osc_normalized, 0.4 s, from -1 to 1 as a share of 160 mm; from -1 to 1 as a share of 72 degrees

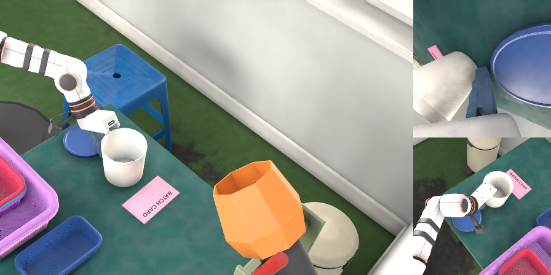R 468 -438 20, 40 -40 -83, -59 59 -56, 0. Camera 565 -1288 1059, 12 66 -74, 99 -4 13

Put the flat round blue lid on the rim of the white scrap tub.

[-0.038, 0.038, -0.014, 0.000, 0.000, 0.000, 1.00]
